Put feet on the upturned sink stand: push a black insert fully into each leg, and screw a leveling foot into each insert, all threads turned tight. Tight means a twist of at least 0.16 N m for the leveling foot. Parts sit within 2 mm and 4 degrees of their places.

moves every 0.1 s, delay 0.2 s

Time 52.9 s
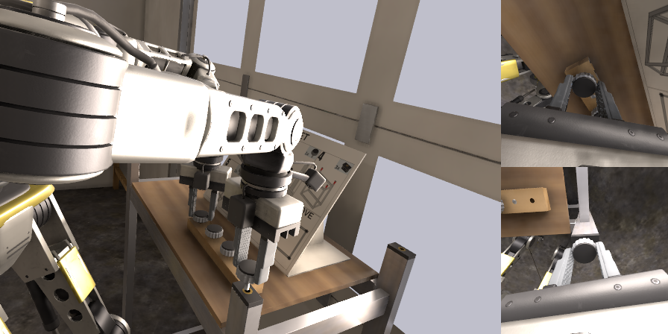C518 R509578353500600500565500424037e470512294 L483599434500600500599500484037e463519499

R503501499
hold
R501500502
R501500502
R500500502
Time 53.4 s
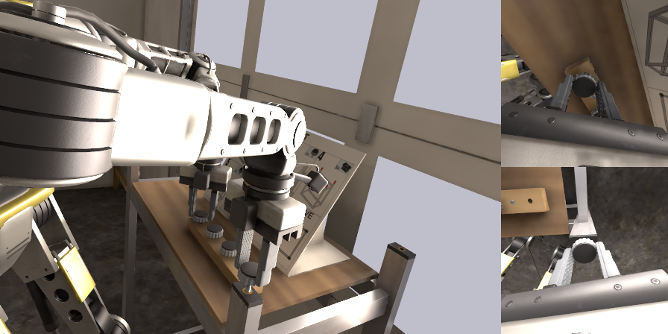C518 R510578353500600500565500424037e470513294 L483599434500600500599500484037e464518499

R499502501
R499504500
hold
hold
hold
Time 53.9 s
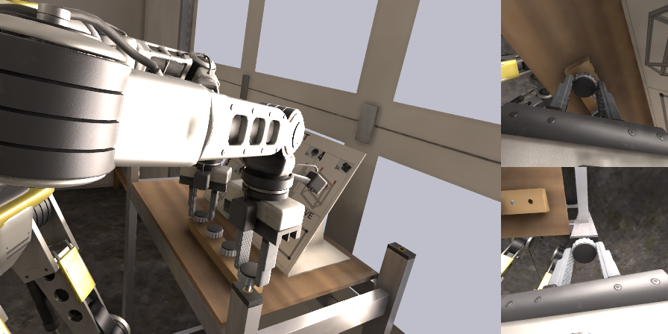C518 R509579353500600499565500424037e470513294 L483599434500600500599500484037e464518499

L500492500
L500481501
L500471508500498500500
L499468518500495500500
L499470531500491500500
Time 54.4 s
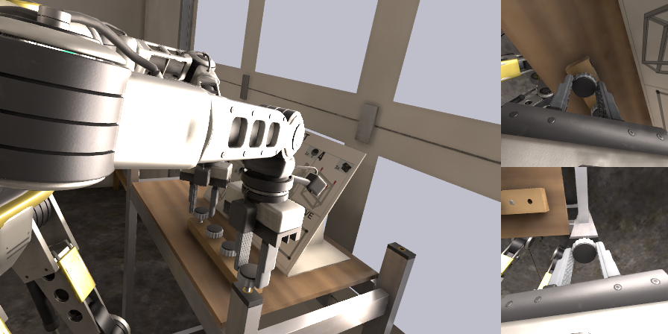C518 R509579353500600500565500424037e470513294 L483595434500600500599500484037e463516499

L498476542500487500500
L498481549500485501500
L498485551501484501500
L499487551501483500500
L499489551500482500500
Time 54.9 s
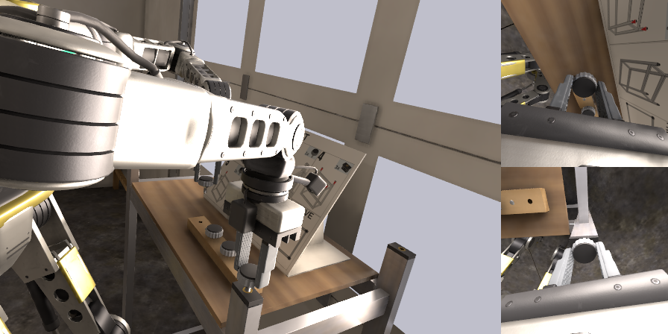C518 R509579353500600500565500424037e470513294 L482580455500600499600500505037e439511514

L500489552500481500500
L501489551501479500500
L502489551501477500500
L504489551500475500500
L506490551500473500500
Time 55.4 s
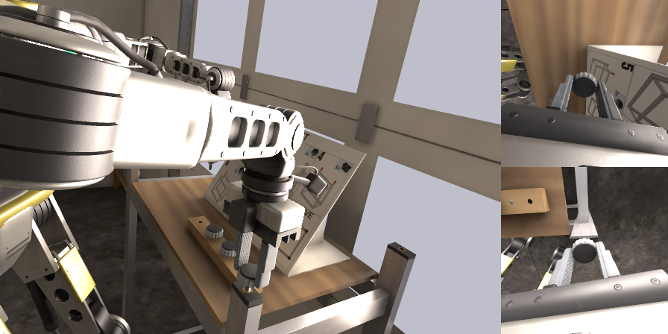C518 R509579353500600500565500424037e470513294 L482574482500600500591500540037e418512518

L509490551501471500500
L513491550501470500500
L516493550501470500500
L518495549501470500500
L520496548500470500500
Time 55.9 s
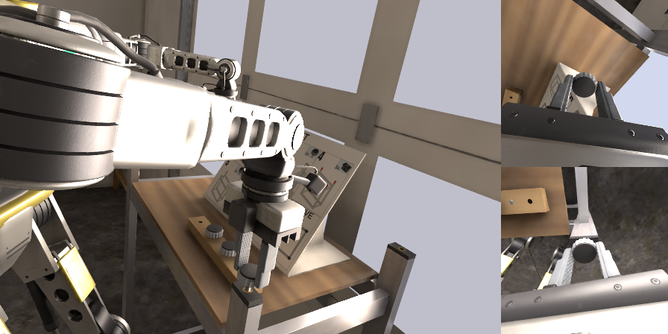C518 R509579353500600500565500424037e470513294 L486569507500600499563500578037e414512518

L522498548500470500500
L523501547501471500500
Re501500500 L524504546501472500500e536494493
Re501500500 L523508543501474500500e540494490
L519513533502480499500e534498489
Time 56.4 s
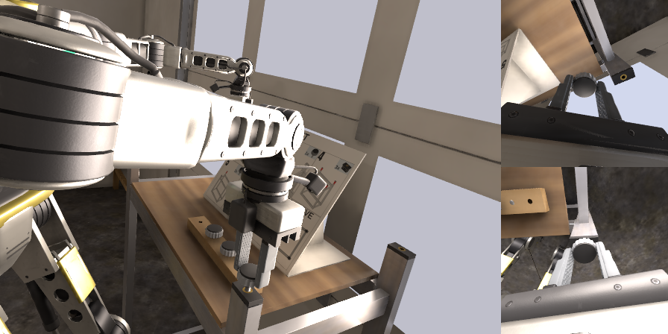C518 R509579353500600500565500424037e470513294 L497567535500600499507501600037e430511516

L512516521502488499500e524502492
L506510510501494500500
hold
hold
hold
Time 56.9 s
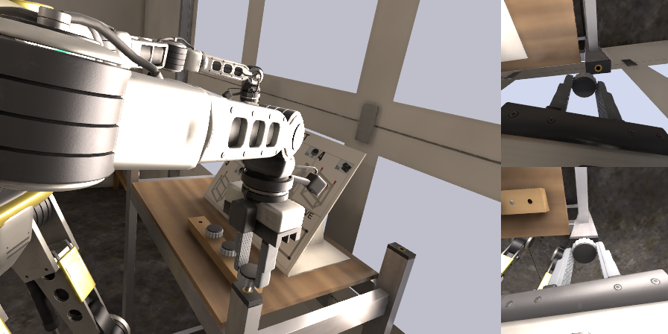C518 R510579353500600500565500424037e470513294 L504573548500600500480500598037e441510513

hold
hold
L500500499
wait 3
L495501506
L489503512
L488506514
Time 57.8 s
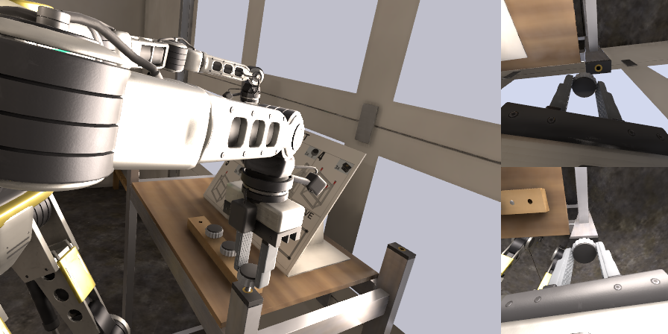C518 R509579353500600500565500424037e470513294 L504573548500600500481500598037e441510513

L491509511
L495510506
L498509502
L500508500
L500507500
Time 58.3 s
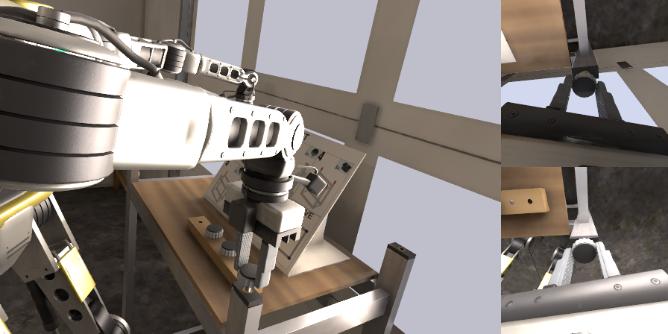C518 R509579353500600500565500424037e470513294 L499576553500600500481500598037e440511513

L500505500
hold
hold
hold
R500504500 L500503500
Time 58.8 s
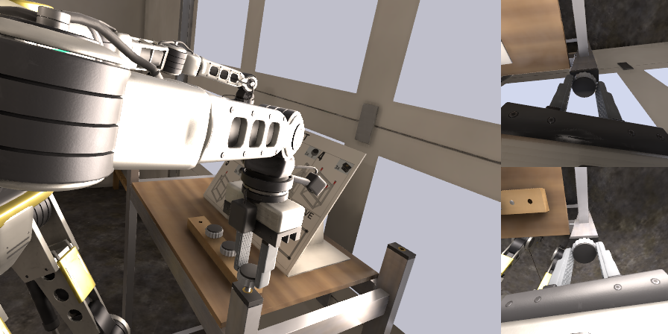C518 R509579353500600500565500424037e470513294 L499579553500600500481500598037e440512513

R500507500 L500506500
R500506500 L500506500
R500503500501504500500 L501503500500504500500
R500503501501523500500 L501503500500524500500
R500503501500544500500 L501503500500545500500
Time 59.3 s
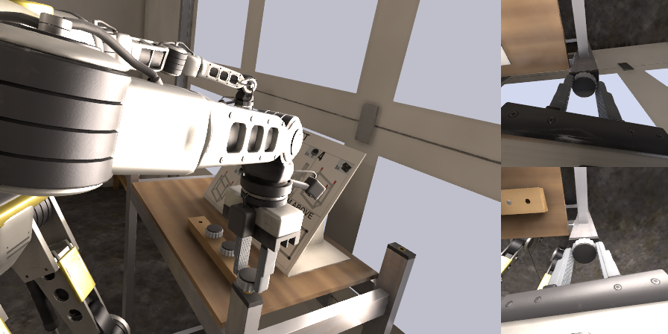C518 R509581353500600500563499423037e470514294 L499581553500600500483500598037e441513513

R500502501500555500500e500500500 L501503499500555500500
R500502501501557500500 L501503499500557500500
R500502501501557500500 L501503499500557500500
R501502501501557500500 L501502499500557500500
R501502501501557500500 L501502498500558500500
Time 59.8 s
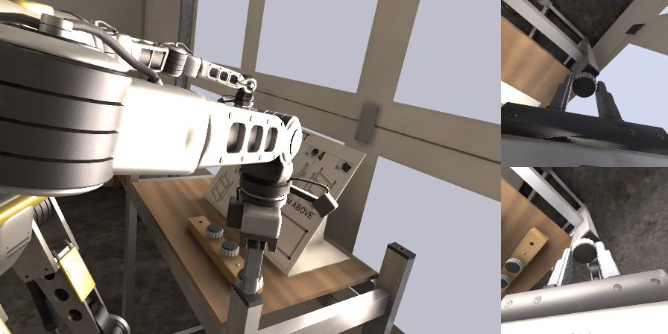C518 R509581353500600499476499403037e470515294 L499581554500600500569500573037e441513513

R501502501501558499500e498500497 L501502498500558500500
R501502501501558499500 L501502498500557500500
R501502501501557499500 L500502498499557501500
R501501500500557499500 L500502498499558501500
R501501500500557499500 L500502498499558501500
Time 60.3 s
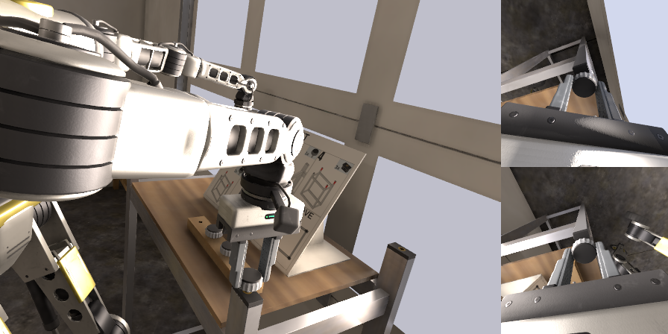C518 R509581353499600500407499462037e470515294 L499581554501600501599500488037e441514513

R501501500500557499500 L499502498499557501500
R501501500500558499500e500501500 L499502498499557501500
R501501500500558499500 L499502498499557500500
R501501500500557499500 L499502499500558500500
R501501500500557500500 L499502499499558501500e501497500
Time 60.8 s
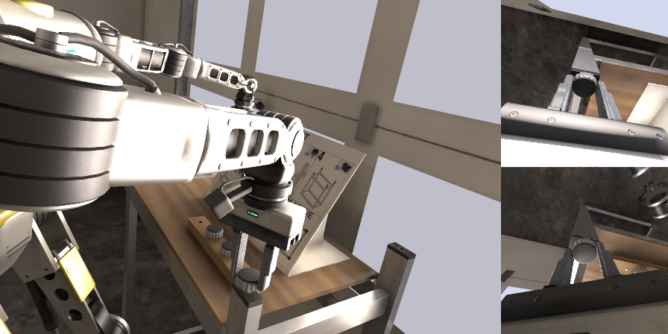C518 R509581353499600500421499561037e469516294 L500581553500600500539500408037e441514513

R501501500499557500500e500500500 L499502499499557501500
R501501500499557500500 L499502499499557501500
R501501500499557500500 L499502500499557500500
R500501500500557500500 L499501500499557501500
R500501500500557500500 L499501500500557501500
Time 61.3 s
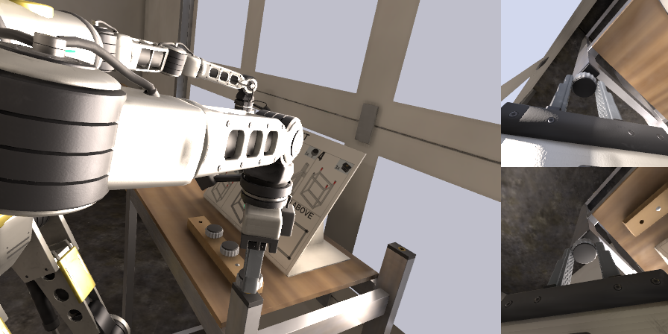C518 R509581353500600500513500599037e469517294 L500581553500600501440501420037e441513513

R500501500499557500500 L499501500500557500500
R500500500499557500500e500499500 L499501500500557500500
R500500500500557500500 L499501500500557501500
R500500500500553500510 L500501500500553501510
R500500500500533501500 L500501500500533500500
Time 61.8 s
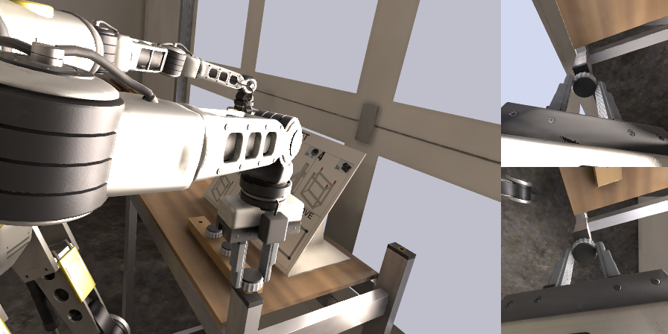C518 R509581353501600500593499538037e469518294 L499581553500600501401500513037e440514513

R500500500500512500500 L500501500500512500500
R500500500500502500500
R500500500500496500500 L500500500500496500500
R500500500500476500500 L500500500500477500500
R500500500500456500500 L500500500500456500500
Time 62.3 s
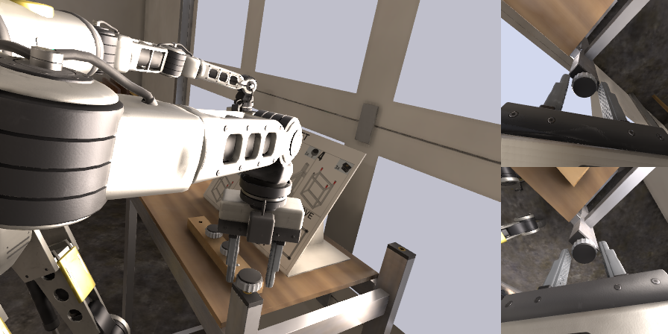C518 R509581353500600500600500500047e469519294 L499581553500600501413500549047e440514513

R500500500500446500500 L500500500500445500500
R500500500500444500500 L500500500500443500500
R500500500500443500500e500495499 L500500500500444500500
R500500500500443500500 L500500500500444500500e501497500
R500500500500443500500 L501500500500443499500
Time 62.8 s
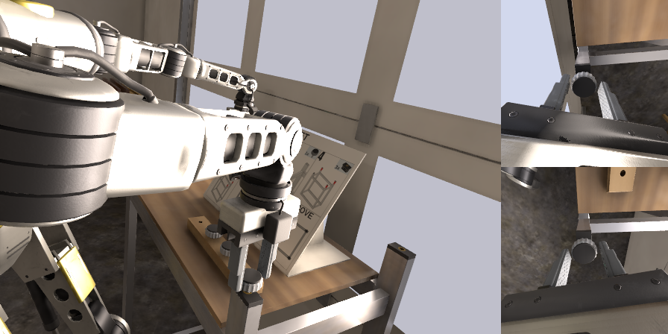C518 R509581353500600500567500574047e469518294 L499581553500600500405500468047e440514513

R500500500500444500500 L501499500500443499500
R500500500500444500500 L499500500500444500500
R500500500500443500500 L499500500500444500500
R500500500500443500500 L500500500500444500500
R500500500500444500500 L500500500500443500500
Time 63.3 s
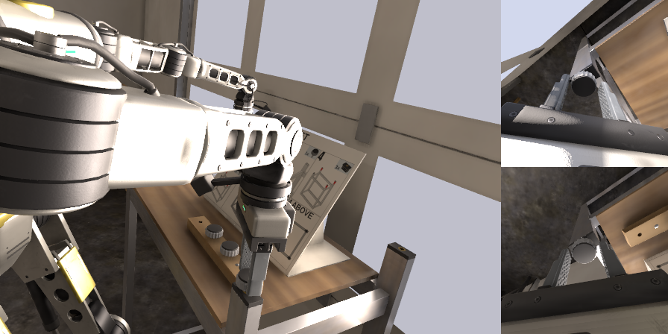C518 R509581353500600500469500595047e469517294 L499581553500600500480500402047e440514513

R500500500500444500500 L500500500500443500500
R500500500500444500500 L500500500500444500500
R500500500500443500500e501496501 L500500500500444500500
R500500500500443501500 L500500500500444500500
R500500500500444501500 L500500500500443500500e502497501
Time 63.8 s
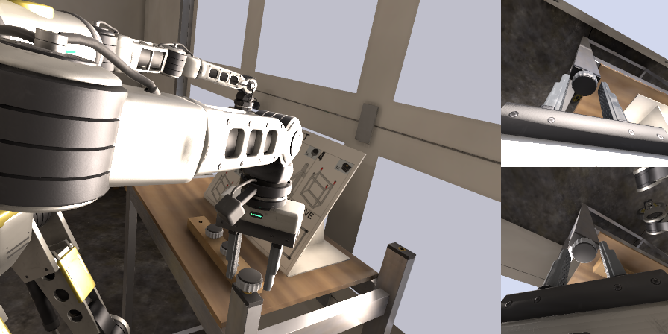C518 R509581353500600500402500521047e469516294 L499581553500600500574500433047e440514513

R500500500500444500500 L500500500500443500500
R500500500501444500500 L501500500500444500500
R500501500500444500500 L500500500500444500500
R501501500500443500500 L500500500500443500500
R500500500500443500500 L500500500500443500500
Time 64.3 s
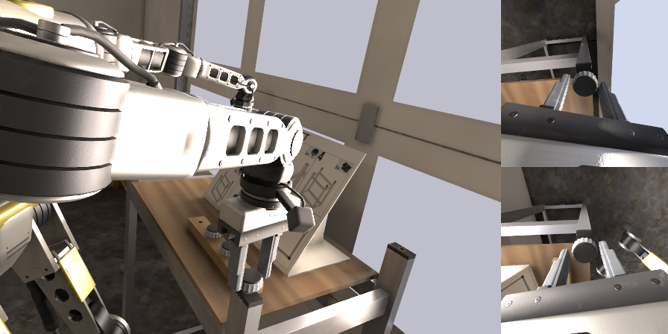C518 R509581353500600500432500426047e470515294 L499581553500600500595500531047e441513513

R500500500500444500500 L500500500500444500500
R500500500500448500500e501496501 L500500500500448500500
R500500500500467500500 L500500500500467500500
R500499500500487500500 L500500500500487500500
hold
